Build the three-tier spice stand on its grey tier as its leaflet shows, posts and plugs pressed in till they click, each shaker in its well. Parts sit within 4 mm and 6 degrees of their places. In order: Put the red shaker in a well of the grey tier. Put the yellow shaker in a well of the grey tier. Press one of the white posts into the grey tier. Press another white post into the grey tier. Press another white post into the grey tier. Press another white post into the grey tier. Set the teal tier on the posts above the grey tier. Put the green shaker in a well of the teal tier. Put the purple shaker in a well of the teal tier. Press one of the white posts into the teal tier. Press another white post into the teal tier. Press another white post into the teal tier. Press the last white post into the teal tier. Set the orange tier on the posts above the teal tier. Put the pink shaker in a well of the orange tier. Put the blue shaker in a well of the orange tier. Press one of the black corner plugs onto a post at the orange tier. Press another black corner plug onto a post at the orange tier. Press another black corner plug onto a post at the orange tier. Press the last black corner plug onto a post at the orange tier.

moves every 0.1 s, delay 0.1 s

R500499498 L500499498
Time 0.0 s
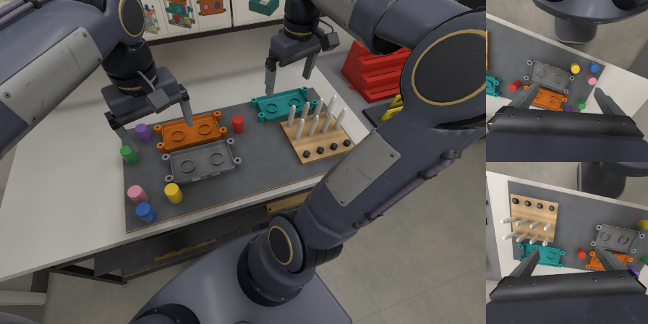C557 R527595368500600500417500444110e553533294 L458592323500600500417500444110e435533248 E467557

R500497498 L500497498
R500491499e500492500 L499491499e500492500
R499483499e500483500 L499484499e500483500
R499477498e500478500 L500477499e500478500
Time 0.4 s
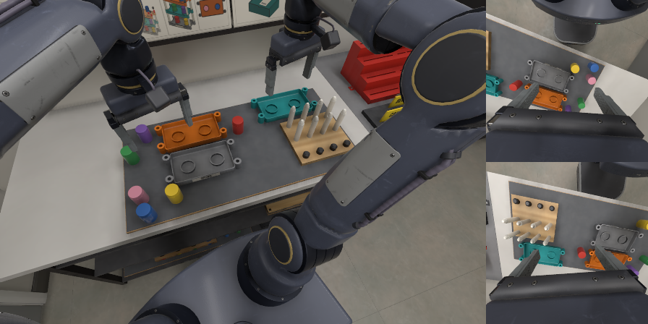C557 R527595368500600500417500444110e553535294 L457591323500600500417500444110e435535248 E467557

R500472498e500478500 L500473498e500478500
R500473499e500479500 L500474498e500479500
R500477499e500479500 L500477499e500479500
R500478499e500479500 L499478499e500479500
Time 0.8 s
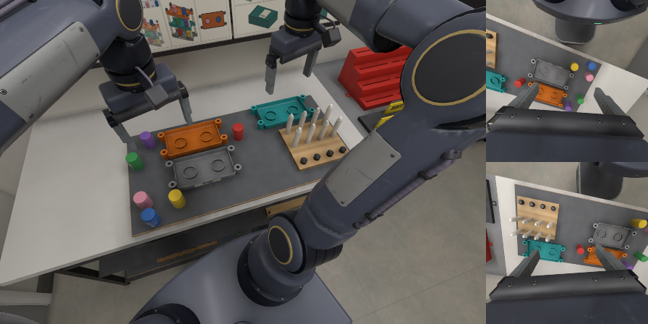C557 R527594368500600500417500444110e553535294 L458590323500600500417500444110e435535248 E467557

R500479498e500479500 L499480498e500479500
R499478498e500479500 L500479498e500479500
R499479498e500479500 L500479498e500479500
R499481499e500479500 L500481498e500479500
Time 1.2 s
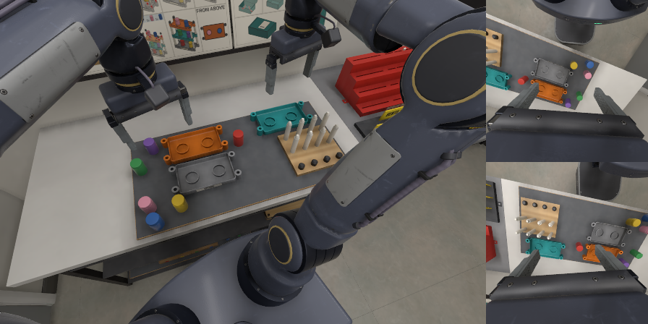C557 R527594368500600500417500444110e553534294 L458590323500600500417500444110e435534248 E467557

R500485499e500480501 L499485498e499480500
Re500489500 Le499489500
hold
hold
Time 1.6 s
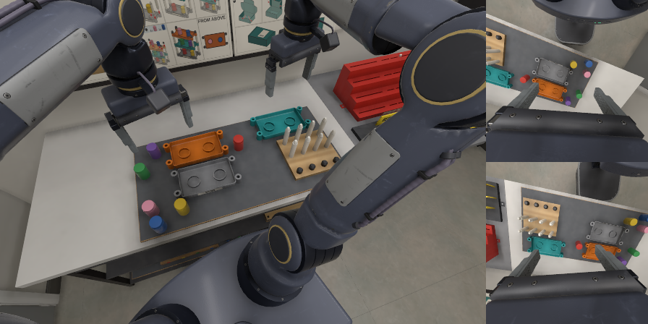C557 R527596368500600500417500444110e553533294 L457592323500600500417500444110e435533248 E467557

hold
hold
B500500499
L500499499 B504504490
B510512473
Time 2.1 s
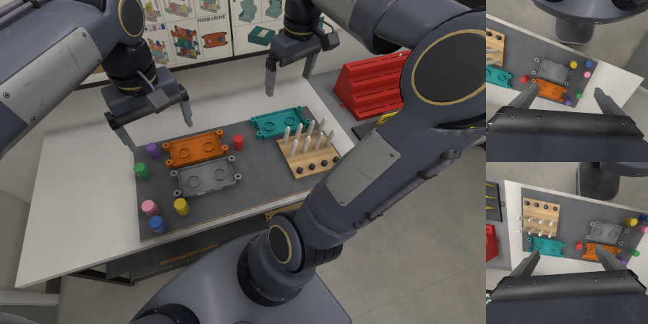C557 R527595368500600500417500444110e553533294 L457592323500600500417500444110e435533248 E467557

B517519456
B521524444
B523525440
B522524441
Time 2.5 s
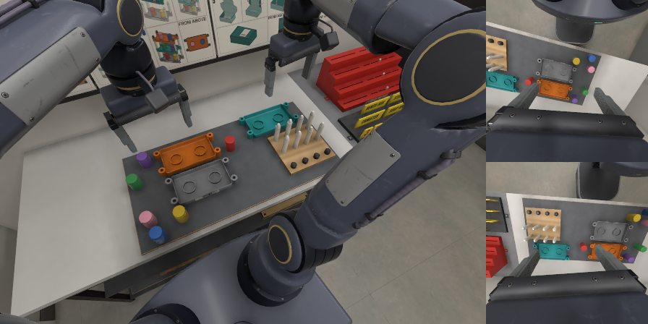C557 R527595368500600500417500444110e554533295 L457592323500600500417500444110e436533247 E467557

B520521449
B513515465
B506507484
hold
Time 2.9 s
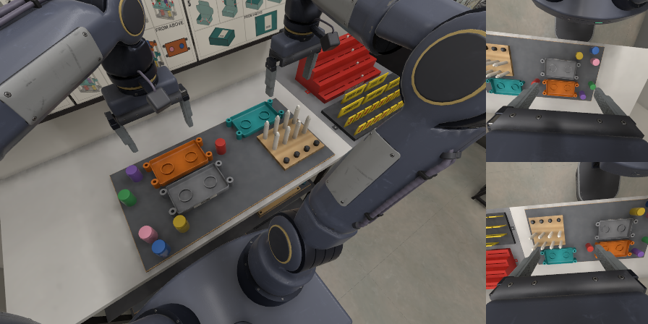C557 R528595368500600500417500444110e554533294 L458592323500600500417500444110e436533248 E467557

hold
hold
hold
hold
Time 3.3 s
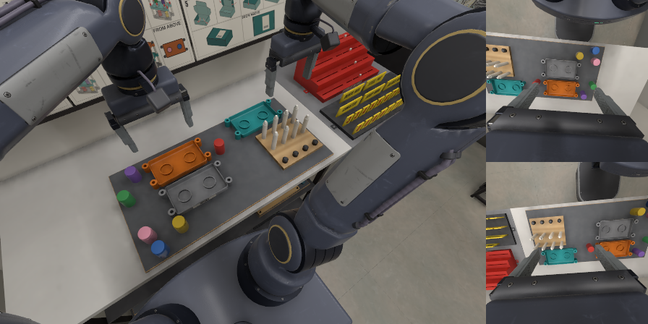C557 R528595368500600500417500444110e553533294 L458592323500600500417500444110e434533248 E467557

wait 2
E507497
E529486
E562470
E591456
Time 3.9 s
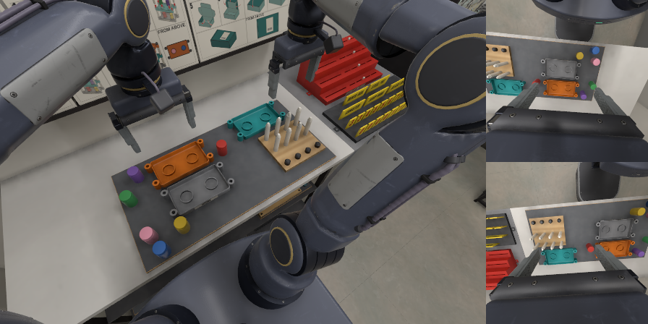C556 R532596367500600500415500447110e555534292 L461592324500600500415500447110e435534250 E468556

E607448
E601451
E575464
hold
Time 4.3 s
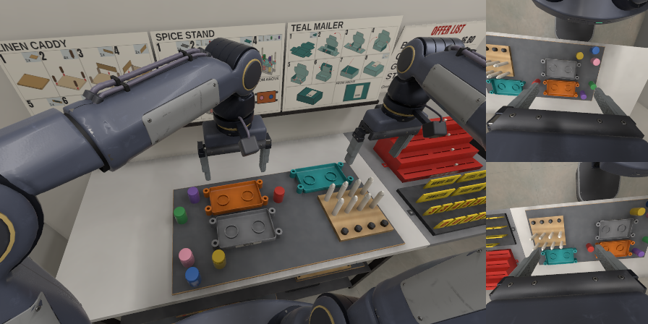C545 R583600341500600500401500484110e574538263 L500596330500600500401500484110e448538271 E491545

hold
hold
hold
hold
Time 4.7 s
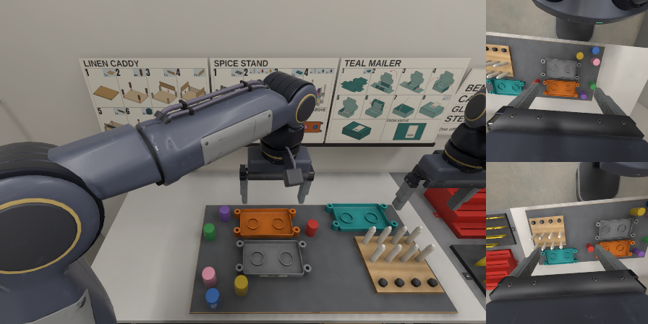C541 R598601327500600500400500499110e579539251 L515598328500600500400500499110e455539278 E500541

hold
hold
R494509504 L488504497
R489520510500500500460 L476510495
R484531517500500500460 L463516493
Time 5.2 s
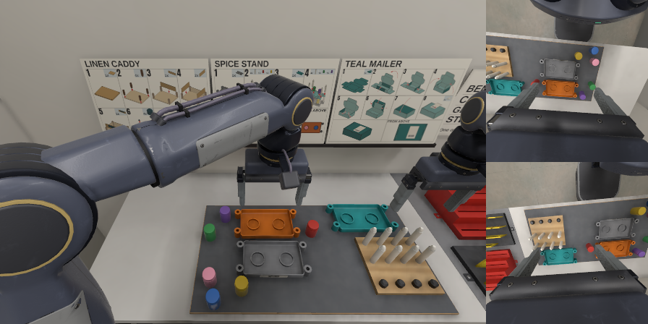C541 R597604328500600500400500499110e579539252 L512599327500600500400500499110e453539278 E500541

R480538522500500500460 L455520491
R478542524500501500500 L451522491
R478544525501502500462 L449522490
R478545524501507500500 L449522489
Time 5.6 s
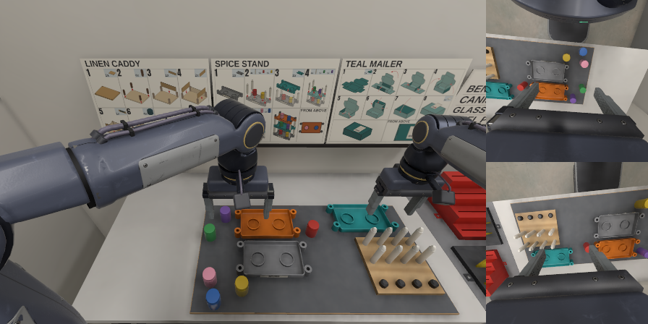C541 R589621338500600499400500500079e581541261 L494608324500600500400500499110e441537270 E500541

R478544524501511500500 L449522490
R479543524501513500500 L450522490
R479543524501513500500 L450522490
R479544524501513500500 L450522490
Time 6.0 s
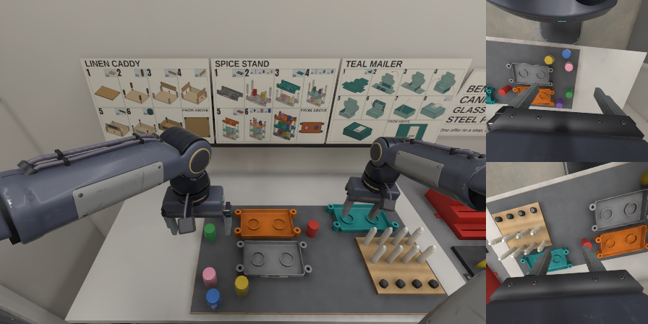C541 R580640348500600499401500516063e581545277 L472618320500600500400500499110e429537261 E500541

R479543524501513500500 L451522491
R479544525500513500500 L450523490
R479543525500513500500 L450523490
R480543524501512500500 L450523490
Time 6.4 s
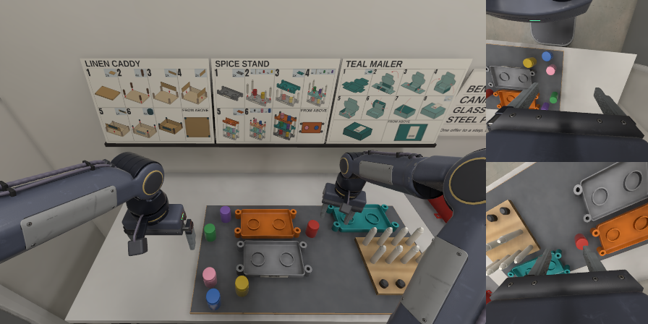C541 R571659359500600499406500534063e579552294 L452628316500600500400500499110e422539252 E500541

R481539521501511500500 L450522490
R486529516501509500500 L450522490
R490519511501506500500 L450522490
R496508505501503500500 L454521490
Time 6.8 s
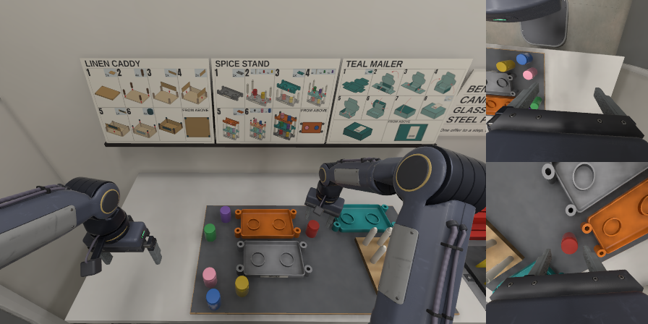C541 R564674367500600500412500548063e573562309 L430638312501600500400501499110e419540245 E500541

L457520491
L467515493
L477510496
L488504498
